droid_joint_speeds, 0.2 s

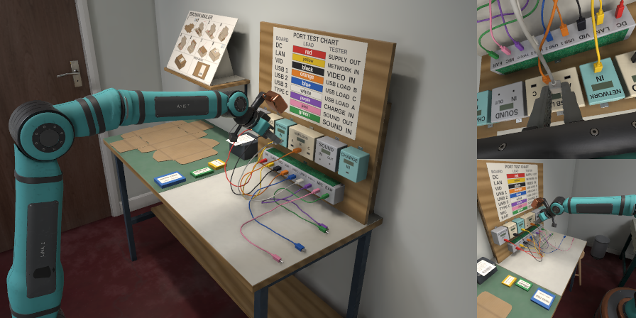R joints 3 7 93 -14 34 18, 890 -70 241, 72 -17 -68, 22 97 -1, 16. Base. Camera -30 -951 781, 58 68 -44, 76 -65 -1

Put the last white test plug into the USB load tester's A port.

[0.06, 0.12, -0.14, 0.53, -0.01, -0.69, 1.00, 0.000, 0.000, 0.00]
